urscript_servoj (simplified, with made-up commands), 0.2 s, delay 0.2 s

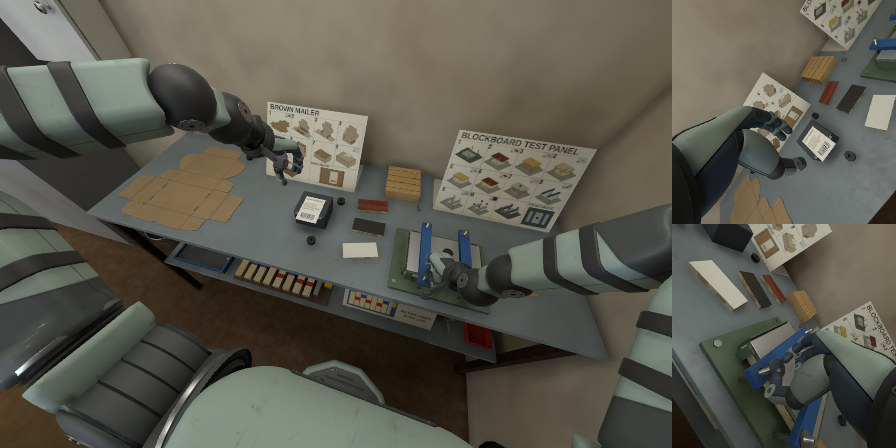R joints 130 11 12 128 3 35 -22, 457 -148 113, 5 1 -100, 96 27 5, 11, tips 14 22 91, 15 54 92, 6 38 54, -8 35 49. L joints 161 47 37 118 51 -10 -34, 484 244 349, 1 0 -100, -99 17 -1, 36, tips 12 -15 104, 20 -63 105, 6 -63 105, -8 -34 55. Torso joints 820. Base. Head 17 53. Camera 126 23 695, 58 18 -80, 29 -96 0
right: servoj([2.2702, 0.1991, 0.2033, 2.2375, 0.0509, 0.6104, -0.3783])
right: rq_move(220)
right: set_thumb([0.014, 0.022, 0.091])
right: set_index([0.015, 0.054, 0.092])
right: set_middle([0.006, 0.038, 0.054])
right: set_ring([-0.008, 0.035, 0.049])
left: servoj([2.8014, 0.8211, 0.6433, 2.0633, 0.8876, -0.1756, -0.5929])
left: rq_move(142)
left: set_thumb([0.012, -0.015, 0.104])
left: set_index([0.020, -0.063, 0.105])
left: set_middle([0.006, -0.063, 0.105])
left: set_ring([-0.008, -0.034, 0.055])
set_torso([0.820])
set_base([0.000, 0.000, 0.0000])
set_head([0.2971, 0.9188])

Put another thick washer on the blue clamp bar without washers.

right: servoj([2.2491, 0.1950, 0.2049, 2.2271, 0.0483, 0.6206, -0.3795])
right: rq_move(255)
right: set_thumb([0.014, 0.025, 0.089])
right: set_index([0.015, 0.050, 0.090])
right: set_middle([0.006, 0.037, 0.054])
left: rq_move(143)
left: set_middle([0.006, -0.064, 0.105])
set_base([0.000, 0.000, 0.0001])
